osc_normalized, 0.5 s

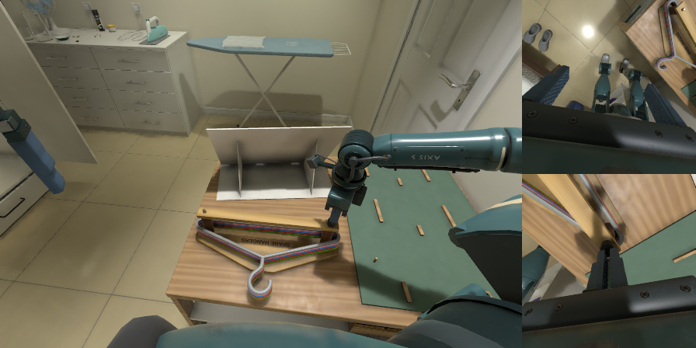R 365 -355 149, -1 -1 -100, 61 -79 0, 6. L 382 164 444, 0 0 -100, 0 -100 0, 110. Base. Head -24 43. Camera 107 -34 638, 67 -30 -68, -41 -91 0

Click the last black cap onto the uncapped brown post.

[-0.415, -0.449, 0.082, -0.003, 0.003, 0.131, 0.31, 0.000, 0.000, 0.000, 0.000, 0.000, 0.000, -1.00, 0.000, 0.000, 0.000, 0.000, 0.000]
